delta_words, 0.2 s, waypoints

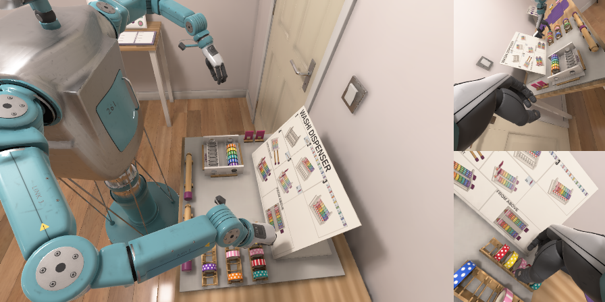R 112 670 201, 0 100 0, 100 0 9, 31, tips 15 15 124, 15 79 125, 6 43 74. L -19 545 837, 17 99 2, -64 10 76, 16, tips 16 -31 124, 24 -62 125, 6 -62 125. Base. Camera 760, 3 78 63, 100 -4 0

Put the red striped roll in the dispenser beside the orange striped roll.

R right 7 down 11 near 38 tipaway 0 open 1t500500500i500500500m500500500 L down 1 open 1t500500500i500500500m500500500 B500500500
